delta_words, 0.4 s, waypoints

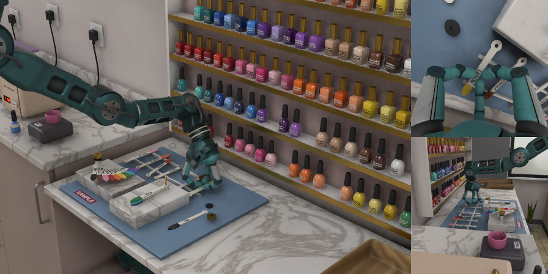R -10 884 1536, 0 100 0, -68 0 73, 11, tips 0 -16 137, 11 6 137, -11 6 136. Base. Camera 1709, 0 43 91, 100 1 0

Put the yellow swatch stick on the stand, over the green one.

R up 44 tipaway 0 close 3t500502499i499499500m501499500 B500500500
